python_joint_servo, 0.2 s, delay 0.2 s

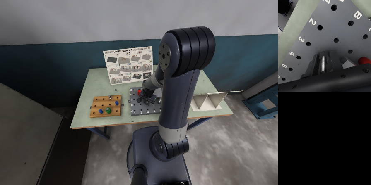R joints -11 28 119 0 32 -134, 360 57 47, 0 0 -100, 58 81 0, 31. Torso joints 530. Base. Head -5 55. Camera 13 148 695, 57 -5 -82, -8 -100 0
arm.servo_j([-0.188, 0.497, 2.074, -0.002, 0.565, -2.332])
arm.gripper.move(0.031)
torso.move(0.530)
base.move(0.000, 0.000, 0.000)
head.move(-0.084, 0.960)

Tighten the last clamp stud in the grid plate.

arm.servo_j([-0.187, 0.498, 2.070, -0.001, 0.572, -2.342])
arm.gripper.move(0.000)
